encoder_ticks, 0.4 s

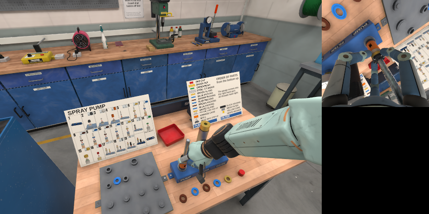R joints -4 6 129 52 24 -94, 402 114 114, 29 35 -89, 55 70 45, 27, tips 0 -19 144, 21 9 146, -21 9 146. Torso joints 200. Base. Camera 62 213 669, 78 2 -62, 3 -100 0
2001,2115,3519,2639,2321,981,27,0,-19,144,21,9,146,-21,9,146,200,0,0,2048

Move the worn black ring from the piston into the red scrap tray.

2000,2112,3516,2629,2323,993,12,0,-19,144,11,7,142,-13,7,143,200,0,0,2048
